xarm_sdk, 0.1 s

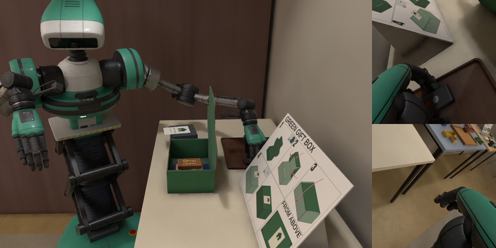R 449 -217 215, 0 -1 -100, 100 0 0, 96, tips 15 -12 123, 21 106 124, 4 106 125, -13 107 122, -28 104 102. L 531 519 21, 3 3 -100, -93 36 -1, 48, tips 15 -16 125, 24 -78 126, 6 -78 126, -10 -40 66, -21 -39 60. Base. Camera 1308 -236 626, -79 46 -39, 51 86 -1
right.set_servo_cartesian([449.2, -217.2, 214.9, 179.9, 0.5, 90.2])
right.set_gripper_position(850)
right.move_thumb(14.9, -12.0, 123.1)
right.move_index(21.1, 105.6, 124.2)
right.move_middle(3.9, 106.3, 125.3)
right.move_ring(-12.5, 106.7, 121.6)
right.move_little(-28.1, 104.4, 102.2)
left.set_servo_cartesian([531.5, 518.8, 20.9, -179.3, 2.2, -111.0])
left.set_gripper_position(423)
left.move_thumb(15.1, -15.5, 124.7)
left.move_index(23.6, -78.1, 125.6)
left.move_middle(6.4, -78.4, 125.5)
left.move_ring(-9.6, -39.9, 65.8)
left.move_little(-21.4, -38.7, 59.7)
base.move(0.0, 0.0, 0.0)

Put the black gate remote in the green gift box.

right.set_servo_cartesian([449.2, -217.3, 215.1, 179.8, 0.5, 90.2])
left.set_servo_cartesian([531.4, 518.8, 21.0, -179.3, 2.2, -110.9])
left.set_gripper_position(341)
left.move_thumb(15.1, -20.5, 124.7)
left.move_index(23.6, -73.2, 125.6)
left.move_middle(6.4, -73.4, 125.5)
left.move_ring(-9.7, -39.9, 65.8)
left.move_little(-21.2, -39.1, 59.4)
